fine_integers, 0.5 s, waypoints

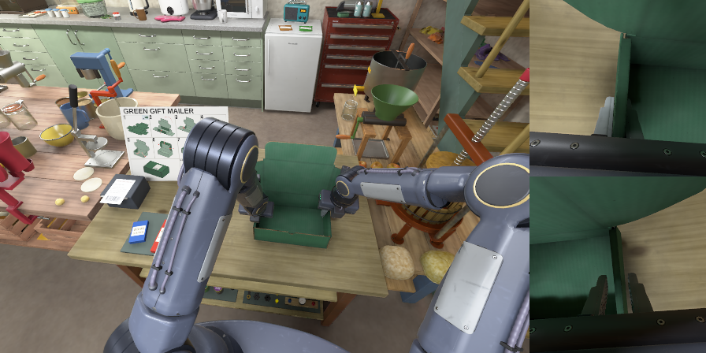R 538 -106 80, 22 9 -97, 6 -99 -8, 26. L 529 134 22, 40 2 -91, 6 -100 0, 9. Base. Head 11 47. Camera 51 15 741, 67 14 -73, 20 -98 0
53847,-10603,7975,-30311,-724,-3446,2634,52851,13392,2214,-30625,-898,-6458,938,0,0,0,2001,8120

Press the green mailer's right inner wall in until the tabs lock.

53938,-10491,3872,-30478,-872,-6439,2634,52886,13562,1632,-30542,-893,-6719,834,1,-2,1,1996,8120
